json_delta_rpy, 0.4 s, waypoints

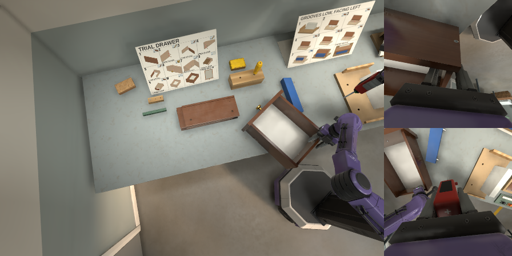R 531 -180 1201, 1 0 -100, 0 -100 0, 46. L 451 30 907, -1 37 -93, -100 -7 -2, 40. Base. Camera 730 625 2008, 19 -15 -97, -67 -74 -1

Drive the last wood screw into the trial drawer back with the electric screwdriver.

{"right": {"position": {"x": -0.3, "y": -0.1, "z": 0.8}, "rotation": {"roll": 0.0, "pitch": -0.1, "yaw": -0.2}, "grip": 0.39}, "left": {"position": {"x": -10.4, "y": -13.5, "z": 40.5}, "rotation": {"roll": -0.1, "pitch": -0.3, "yaw": 0.0}}, "base": {"forward": 0.1, "left": 0.0, "turn_left": 0.0}}
